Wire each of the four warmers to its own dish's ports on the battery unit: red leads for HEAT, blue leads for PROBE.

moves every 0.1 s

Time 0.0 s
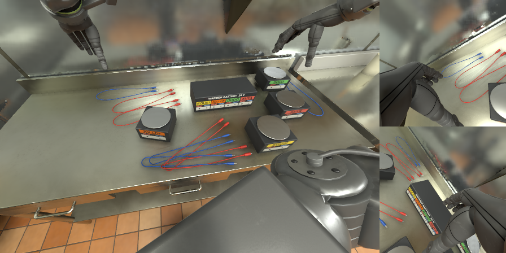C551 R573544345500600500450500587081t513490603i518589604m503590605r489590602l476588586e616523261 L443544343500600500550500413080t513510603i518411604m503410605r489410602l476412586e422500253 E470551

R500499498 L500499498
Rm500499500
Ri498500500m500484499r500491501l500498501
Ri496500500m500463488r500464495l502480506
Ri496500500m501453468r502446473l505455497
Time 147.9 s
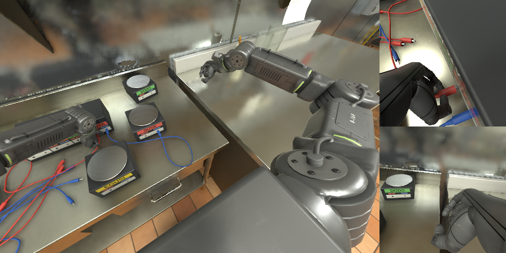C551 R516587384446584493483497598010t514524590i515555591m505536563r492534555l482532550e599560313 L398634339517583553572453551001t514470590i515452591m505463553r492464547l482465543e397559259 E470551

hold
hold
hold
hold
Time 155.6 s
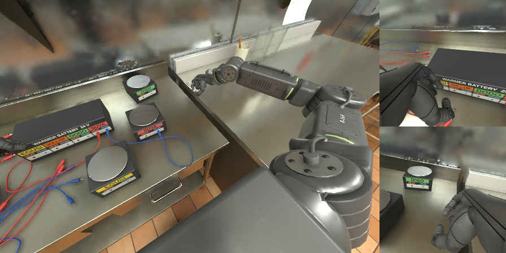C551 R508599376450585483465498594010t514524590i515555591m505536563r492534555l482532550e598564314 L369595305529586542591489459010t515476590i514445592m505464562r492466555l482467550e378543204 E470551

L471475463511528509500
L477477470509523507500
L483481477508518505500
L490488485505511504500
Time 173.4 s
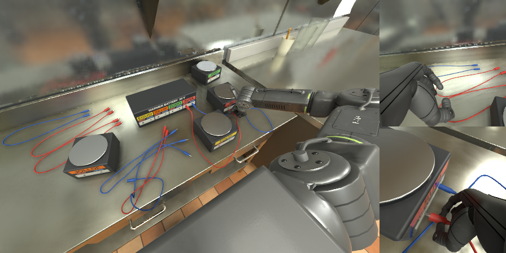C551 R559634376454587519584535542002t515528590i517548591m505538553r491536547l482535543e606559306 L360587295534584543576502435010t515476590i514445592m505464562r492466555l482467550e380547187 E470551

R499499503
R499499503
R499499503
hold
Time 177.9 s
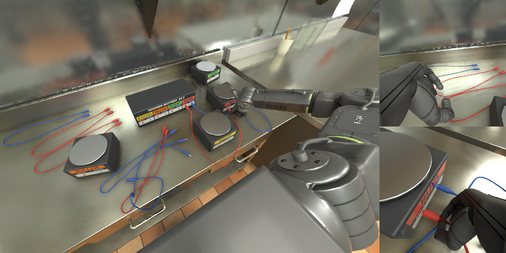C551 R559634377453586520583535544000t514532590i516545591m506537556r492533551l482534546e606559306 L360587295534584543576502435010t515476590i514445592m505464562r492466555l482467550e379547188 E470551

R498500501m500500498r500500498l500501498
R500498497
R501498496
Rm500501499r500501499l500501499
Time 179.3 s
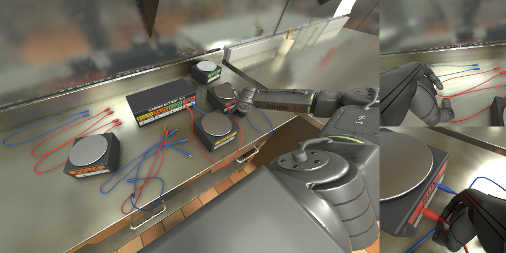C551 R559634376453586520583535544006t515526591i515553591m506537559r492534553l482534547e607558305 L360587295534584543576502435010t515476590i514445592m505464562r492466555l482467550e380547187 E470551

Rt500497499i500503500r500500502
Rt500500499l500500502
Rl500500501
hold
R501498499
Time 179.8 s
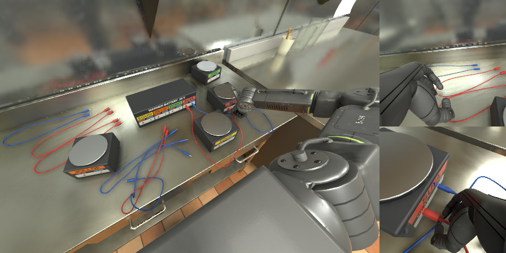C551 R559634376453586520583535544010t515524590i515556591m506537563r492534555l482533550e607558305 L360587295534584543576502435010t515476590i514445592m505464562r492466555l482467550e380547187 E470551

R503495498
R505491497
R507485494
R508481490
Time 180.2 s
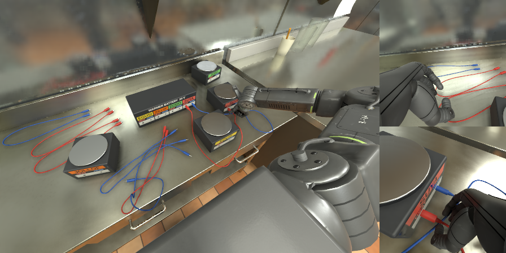C551 R560632375453586520583535544010t515524590i515556591m506537563r492534555l482533550e608556303 L360587295534584543576502435010t515476590i514445592m505464562r492466555l482467550e380547187 E470551

R508477488
R507477487
R505482490
hold
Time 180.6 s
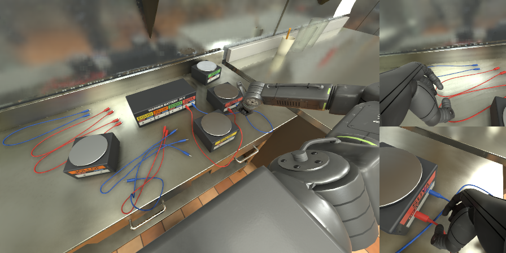C551 R563625372453586521583534544010t515524590i515556591m506537563r492534555l482533550e610551300 L360587295534584543576502435010t515476590i514445592m505464562r492466555l482467550e380547187 E470551

hold
hold
hold
hold
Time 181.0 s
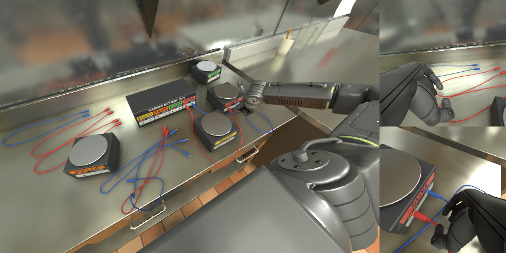C551 R563624371453586520583535544010t515524590i515556591m506537563r492534555l482533550e611550299 L360587295534584543576502435010t515476590i514445592m505464562r492466555l482467550e380547187 E470551

R500484499 L516504505
R497467500501498499500 L532509513499501500500
R488450503503491498500 L552514522
R477443506505482497500 L565517528498502500500
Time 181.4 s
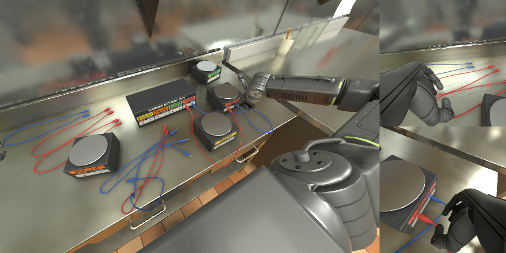C551 R562616372453586520582533546010t515524590i515556591m506537563r492534555l482533550e611548298 L368590298534584542576502435010t515476590i514445592m505464562r492466555l482467550e379547190 E470551

R466447509507474496500 L574518532498502500500e494492540
R457456511509467495500 L578518534498502500500
R452470512511464495500 L580517534498502500500
R450480512513462496500 L580514535498502500500
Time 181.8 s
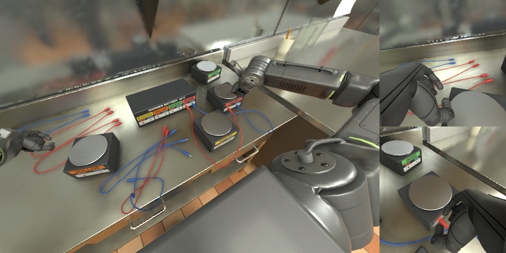C551 R549601375453587512565525572010t515524590i515556591m506537563r492534555l482533550e610549300 L392596309534586538574500433010t515476590i514445592m505464562r492466555l482467550e377545203 E470551

R449487512513461498500 L581510535498502500500e504496569
R449488513514460500500 L581506535498502500500e510495574
R449485513513461502500 L582503534498502500500e517494577
R450480513513462503500 L582501534498502500500e523495577
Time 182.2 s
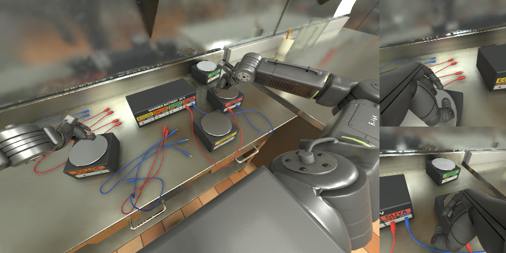C551 R531597379451587502523511597010t515524590i515556591m506537563r492534555l482533550e607555305 L420599321535587535573498432010t515476590i514445592m505464562r492466555l482467550e380543225 E470551

R454476511512465505500 L581500534498502500500e531495577
R460474510511469505500e483512518 L581499534498502500500e538497576
R468476507509475505500 L581501534498502500500e544500573
R475479505506481504500 L581503534498502500500e550502569
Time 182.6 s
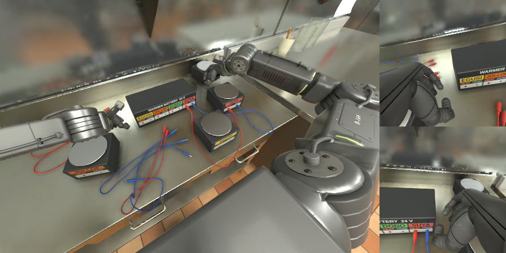C552 R520590382448585495493501600010t515524590i515556591m506537563r492534555l482533550e602559310 L443599331535588532572497430010t515476590i514445592m505464562r492466555l482467550e391542249 E470551

R484487503504488503500 L579512533e556510565
L575524531499502500500e557517557
R496496499 L567540527499502500500e557527549
L557553523
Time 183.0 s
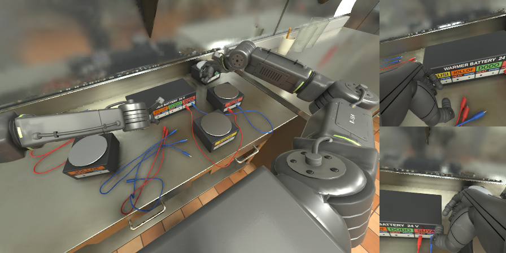C552 R516587383446584493483498598010t515524590i515556591m506537563r492534555l482533550e599560312 L469607342536589529570495429010t515476590i514445592m505464562r492466555l482467550e408546268 E470551

R499498498 L542561516499501500500
L528562511e533543517
L514555505e524536510
L505544501
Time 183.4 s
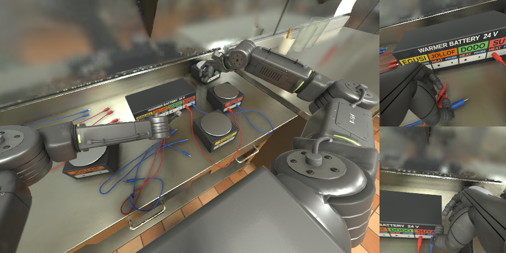C552 R515586383446584493483497598010t515524590i515556591m506537563r492534555l482533550e599560312 L479626346536589528570494429010t515476590i514445592m505464562r492466555l482467550e420559275 E470551

L500528499
L499515498
hold
hold
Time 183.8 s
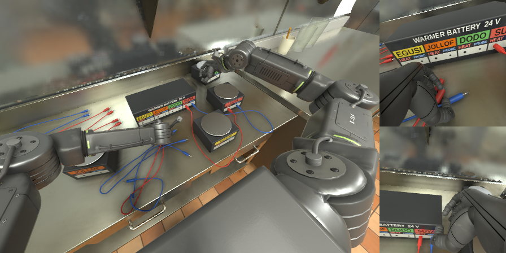C552 R515587383446584493483497598010t515524590i515556591m506537563r492534555l482533550e599560312 L479631346536589528570494429010t515476590i514445592m505464562r492466555l482467550e422563276 E470551

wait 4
R499499498 L499499499
L498499499
hold
R499499498
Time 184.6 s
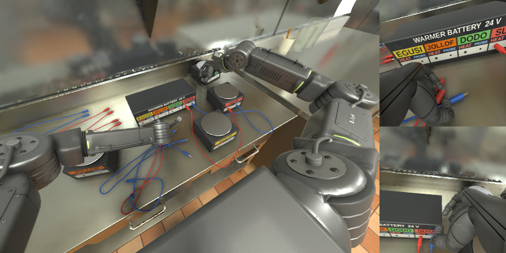C552 R515587383446584493483497598010t515524590i515556591m506537563r492534555l482533550e599560312 L479631346536589528570494429010t515476590i514445592m505464562r492466555l482467550e422563275 E470551

L499499498
hold
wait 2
L504504500500498500500
L508510502500497500500e513516503
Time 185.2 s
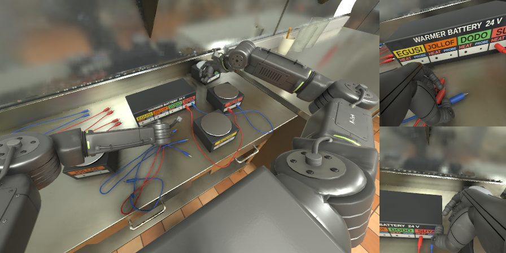C552 R515587383446584493483497598010t515524590i515556591m506537563r492534555l482533550e599560312 L479632346536589528570494429010t515476590i514445592m505464562r492466555l482467550e422564276 E470551

L510516503500496500500e515526501
L508519502e512531498
L505518500501498500500e509529496
L502515499e506523496
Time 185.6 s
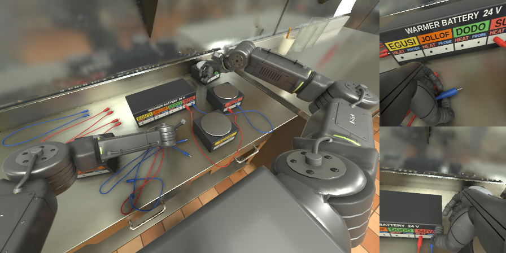C552 R515587383446584493483497598010t515524590i515556591m506537563r492534555l482533550e599560312 L482638347535589529572495431009t515476590i515445591m505464562r492466555l482467550e426572275 E470551

L500510499501499500500e504515497
hold
Lr500501501
hold
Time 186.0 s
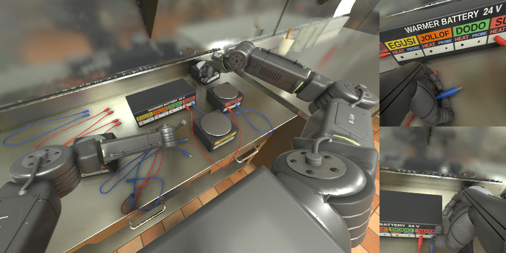C551 R515587383446584493483497598010t515524590i515556591m506537563r492534555l482533550e599560313 L481638348533589530573496432009t515476590i515445591m505464562r491466554l482467550e426574275 E470551

hold
Lr501500502
L499505497i499499501
L496496493
L491486489r500500502
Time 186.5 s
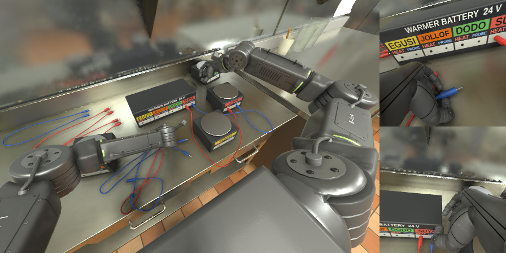C551 R515587383446584493483497598010t515524590i515556591m506537563r492534555l482533550e599560313 L481638347533590530573496432009t515476590i515445592m505464562r492467555l482467550e426574275 E470551

L487475485
L486466483r499500500
L488467484r500500499e478479494
L490472486
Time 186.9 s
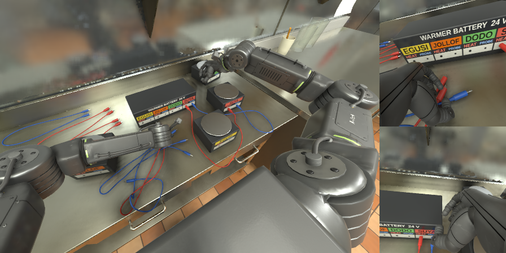C552 R515586383446584493483497598010t515524590i515556591m506537563r492534555l482533550e599560312 L477630343534589530573495432010t515476590i514444592m505464562r492467556l482467550e419570273 E470551

L493482491
hold
hold
hold
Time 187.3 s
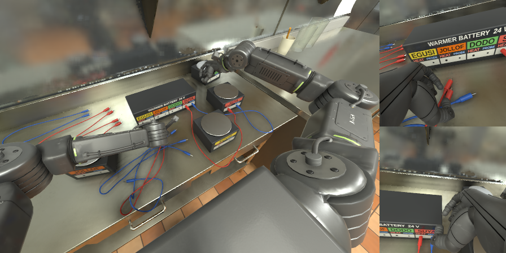C552 R515587383446584493483497598010t515524590i515556591m506537563r492534555l482533550e599560312 L476626341534589530573495432010t515476590i514444592m505464562r492467556l482467550e416567272 E470551

hold
L504505503
L507512507
L509515509
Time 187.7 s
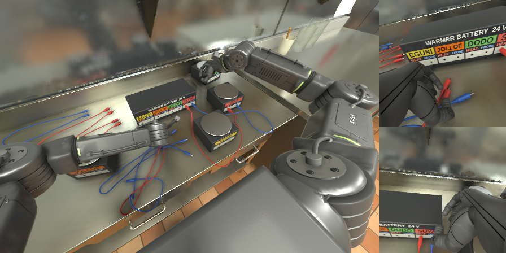C552 R515587383446584493483497598010t515524590i515556591m506537563r492534555l482533550e599560313 L477628342535589530573495432010t515476590i514444592m505464562r492467556l482467550e417568272 E470551

L509514508
L506509505
L503505502
hold
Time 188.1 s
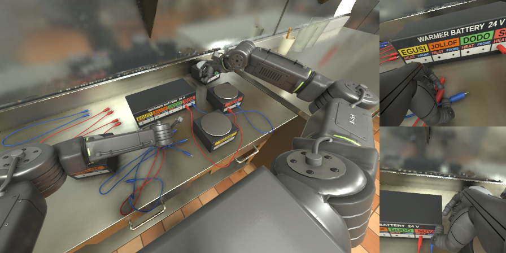C552 R515587383446584493483497598010t515524590i515556591m506537563r492534555l482533550e599560312 L479631344534589530573495432010t515476590i514444592m505464562r492467556l482467550e420570273 E470551

hold
hold
L503505502500499500500
L506511505
L508517507
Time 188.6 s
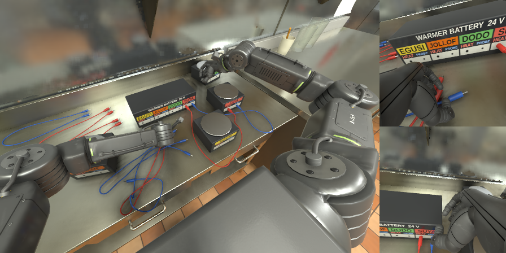C552 R515587383446584493483497598010t515524590i515556591m506537563r492534555l482533550e599560312 L480632345534589530573495432010t515476590i514444592m505464562r492467556l482467550e422572274 E470551

L506519506
L504519503e510518498
L501516500e506518496
L500511498e504515496
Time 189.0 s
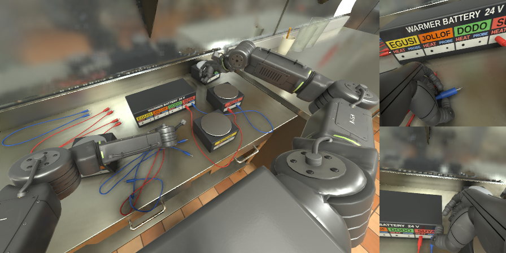C552 R515587383446584493483497598010t515524590i515556591m506537563r492534555l482533550e599560312 L481638347534589530573495432010t515476590i514444592m505464562r492467555l482467550e425576274 E470551

hold
hold
Lr500499501
hold
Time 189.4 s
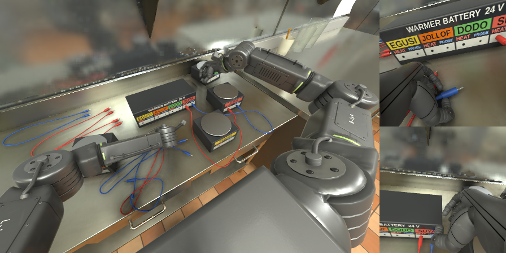C551 R515587383446584493483497598010t515524590i515556591m506537563r492534555l482533550e599560313 L481638347533590530573496432010t515476590i514444592m505464562r492467554l482467550e426578274 E470551

hold
Lr500500502
hold
Lr500500503
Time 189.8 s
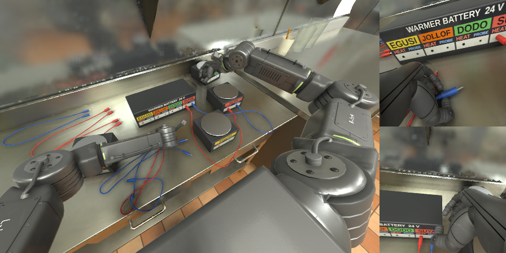C551 R515587383446584493483497598010t515524590i515556591m506537563r492534555l482533550e599560313 L481638347532590530573496432010t515476590i514444592m505464562r491466554l482467550e426578274 E470551

L502506499
L503506499
L503507499e502510497
Le502511497
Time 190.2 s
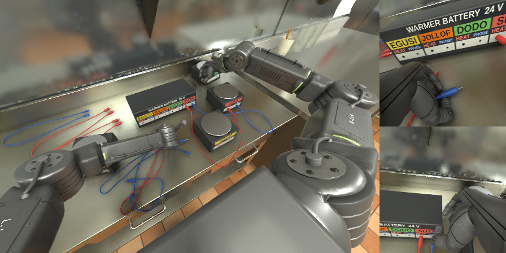C551 R515587384446584493483497598010t515524590i515556591m506537563r492534555l482533550e599560313 L481638348532590530574496432010t515476590i514444592m505464562r491466555l482467550e426578274 E470551

hold
Lr501499502
hold
hold
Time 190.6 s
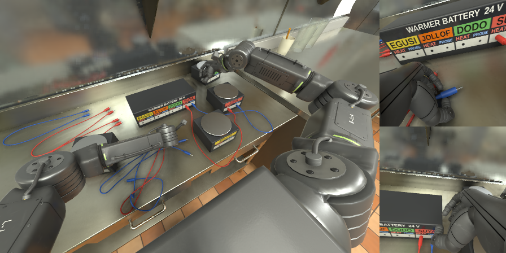C551 R515586384446584493483497598010t515524590i515556591m506537563r492534555l482533550e599560313 L481638348532590530574496432010t515476590i514444592m505464562r492466555l482467550e426579274 E470551

L503511499
L503514499r500500503e504514495
hold
R500500500 L503515499
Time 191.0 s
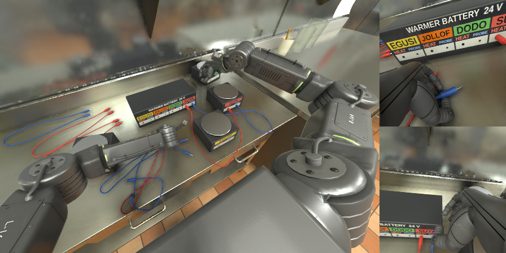C551 R515587384446584493483497598010t515524590i515556591m506537563r492534555l482533550e599561314 L481639348531590530574497432010t515476590i514444592m505464562r492466555l482467550e427580274 E470551

hold
Lr500500503
hold
Lr500501503
L504515499t500498500i501504499r500500502
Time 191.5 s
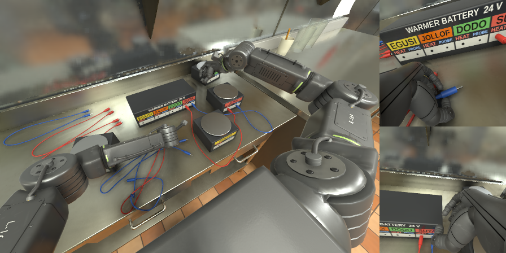C551 R515587384446584493483497598010t515524590i515556591m506537563r492534555l482533550e599561314 L481639348531590530574497432010t515476590i514444592m505464562r491466555l482467550e427581274 E470551

L506521499501499493500t500495500i501506499r500500501e503520492
L509527500501499492500e506528489
L509529499i500505500e506529488
L500501502500500500500t500501500i500502500
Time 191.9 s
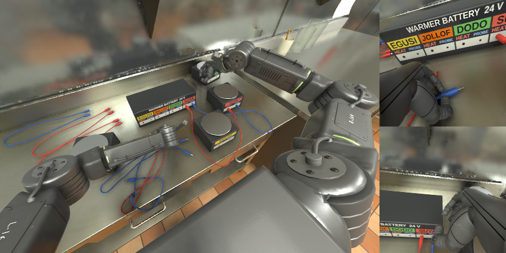C551 R515586384446584493483497598010t515524590i515556591m506537563r492534555l482533550e599561315 L481639348531590530574497432002t515472590i515450591m505464562r491466554l482467550e428582274 E470551

Lt500503500i500497500
hold
Lr501500502
hold
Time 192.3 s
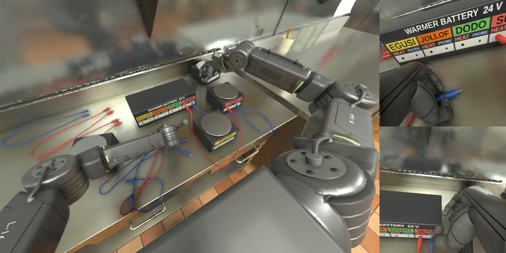C552 R515587383446584493483498598010t515524590i515556591m506537563r492534555l482533550e599560313 L481638348530591530574498433006t515475590i515447591m505464562r492466555l482467550e427582272 E470551

hold
hold
hold
hold
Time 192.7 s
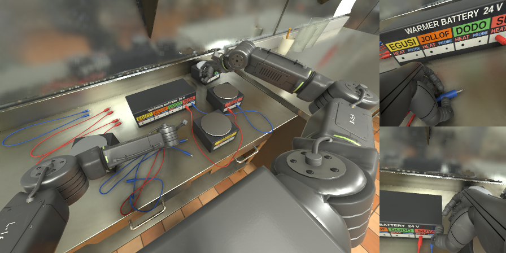C552 R515587383446584493483497598010t515524590i515556591m506537563r492534555l482533550e599560313 L481638348531590530574497432006t515475590i515447591m505464562r492466556l482467550e427582272 E470551

hold
hold
L500500498501500499500
L497489495507500497500t500495500i500505500r499500500
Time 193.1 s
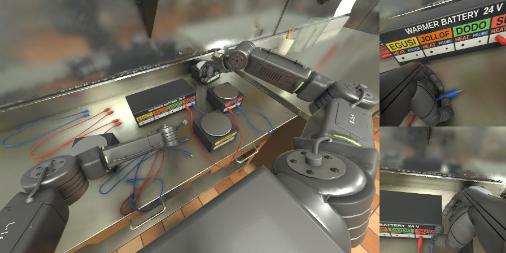C552 R515587383446584493483497598010t515524590i515556591m506537563r492534555l482533550e599560313 L481638348531590530574497432006t515475590i515447591m505464562r492466556l482467550e427582272 E470551

L494474492514500494500
L490456489523500491500i500505500e464496483
L487443487529501489500t500498500i501505500e460495479
L486435485532503489500t500498500i501505500e459495476
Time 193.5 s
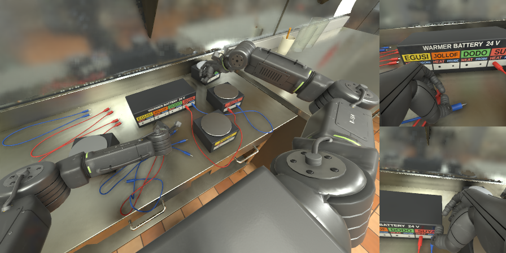C552 R515587383446584493482497598010t515524590i515556591m506537563r492534555l482533550e599560312 L478625345539577550574507433000t515470590i516454592m505464562r491466556l482467550e418581268 E470551

L486431485533504491500t500498500i501505500e461494475
L486429485533506494500t500497500
L486428485533507496500t500496500e469504471
L485427485533509498500t500496500e470503470
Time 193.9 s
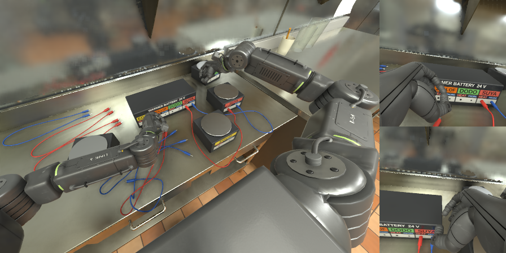C552 R515587383446584493482497598010t515524590i515556591m506537563r492534555l482533550e599560312 L475605342546557568571523433000t515467590i516457592m505464562r491466556l482467550e406580260 E470551

L485427485532511499500t500496500e470497471
L484426485531513500500t500499499i500503498m500500499r500500499e471489473
L485426485530515500500t500498498m500500498r500500498l501500498e472487473
L486426485529517500500i500504498m500500497r500500497e476497470
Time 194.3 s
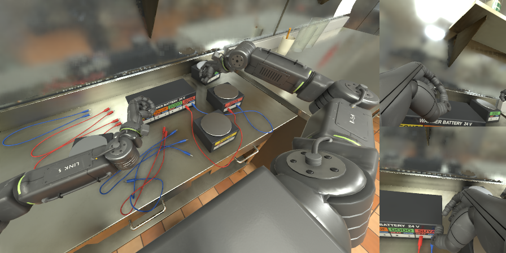C552 R515587383446584493483497598010t515524590i515556591m506537563r492534555l482533550e599560312 L470579338558529576561546436000t514466590i516457592m505464561r491466555l482467549e397578252 E470551

L486426486527518501500m500500497e481504470
L485424486521516504500r500500498l500500498e480490475
L484421485514513508500m500500498r500499498e478464482
L485418485508509510500l500499499e476441486
